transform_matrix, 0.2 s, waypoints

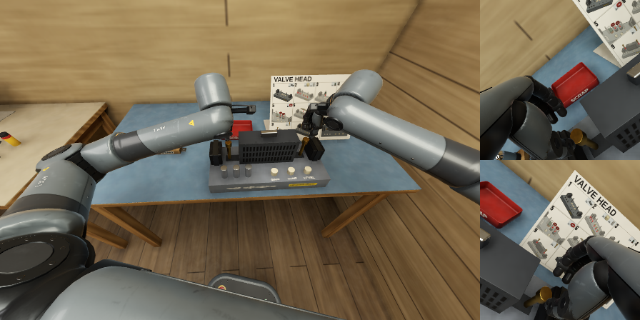R 630 -149 991, 0 -1 -100, 98 20 0, 32, tips 17 22 124, 26 72 124, 6 71 125, -13 40 67. L 561 142 993, 1 0 -100, -98 -20 -1, 33, tips 17 -22 124, 26 -72 125, 6 -71 125, -13 -40 67. Camera 127 14 1357, 65 12 -75, 19 -98 0
right matrix: -0.196 0.981 0.005 0.630 0.981 0.196 -0.008 -0.149 -0.009 0.003 -1.000 0.991; gripper: 0.032; thumb: 0.017 0.022 0.124; index: 0.026 0.072 0.124; middle: 0.006 0.071 0.125; ring: -0.013 0.040 0.067
left matrix: 0.200 -0.980 0.009 0.561 -0.980 -0.200 0.001 0.142 0.000 -0.009 -1.000 0.993; gripper: 0.033; thumb: 0.017 -0.022 0.124; index: 0.026 -0.072 0.125; middle: 0.006 -0.071 0.125; ring: -0.013 -0.040 0.067

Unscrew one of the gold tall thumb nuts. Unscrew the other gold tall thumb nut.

right matrix: -0.032 0.999 0.003 0.630 0.999 0.032 -0.009 -0.147 -0.009 0.003 -1.000 0.969; thumb: 0.017 0.023 0.123; index: 0.026 0.072 0.125; middle: 0.006 0.072 0.125
left matrix: 0.036 -0.999 0.008 0.561 -0.999 -0.036 0.000 0.142 0.000 -0.008 -1.000 0.966; thumb: 0.016 -0.022 0.124; middle: 0.006 -0.072 0.125
